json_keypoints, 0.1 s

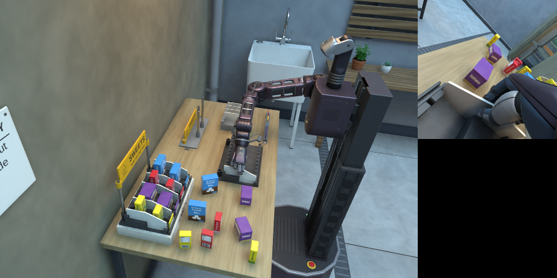R 389 257 65, 2 5 -100, -4 100 5, 0, tips 14 34 104, 18 45 105, 7 45 106, -8 33 48, -17 32 49. Base. Camera 354 1283 965, 14 -80 -58, -98 -20 4
{"arm": {"points": [386.9, 251.1, 184.7, 389.4, 247.1, 64.4, 388.7, 267.0, 65.3], "thumb": [13.6, 33.9, 104.4], "index": [18.2, 45.2, 104.5], "middle": [7.3, 44.6, 105.6], "ring": [-8.1, 33.3, 48.0], "little": [-17.0, 31.7, 48.7]}, "base": [0.0, 0.0, 0.000]}

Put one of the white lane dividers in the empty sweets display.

{"arm": {"points": [386.9, 251.0, 184.5, 389.4, 246.9, 64.2, 388.6, 266.8, 65.2], "thumb": [13.6, 32.3, 104.4], "index": [18.2, 45.8, 104.6], "middle": [7.3, 45.1, 105.6], "ring": [-8.2, 33.4, 47.6], "little": [-16.4, 32.0, 48.6]}}
